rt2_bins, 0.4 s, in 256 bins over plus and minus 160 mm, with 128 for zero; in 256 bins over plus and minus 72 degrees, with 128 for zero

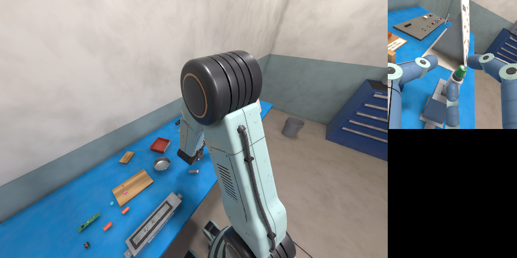R 316 -331 172, 17 -98 -13, -98 -16 -11, 44, tips 0 -30 147, 26 15 147, -26 15 146. Base. Camera 34 148 610, 52 -57 -64, -74 -67 0

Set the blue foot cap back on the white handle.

0 172 131 124 151 143 169 175 128 128 128 128 128 128 128 128 128 128 128 128
